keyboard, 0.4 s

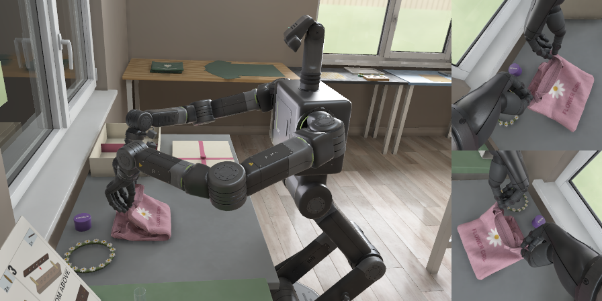R -292 681 1200, 25 97 4, -71 21 -67, 0, tips 17 44 122, 23 58 125, 4 56 125, -13 51 122, -28 53 110. L -270 681 1058, 26 97 4, 87 -22 -44, 0, tips 14 -49 120, 22 -52 125, 3 -54 125, -13 -48 122, -28 -50 109. Base. Camera 812, 2 41 91, 100 -5 0

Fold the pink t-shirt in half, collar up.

R> a21 f32 s2 L> a21 f32 s2
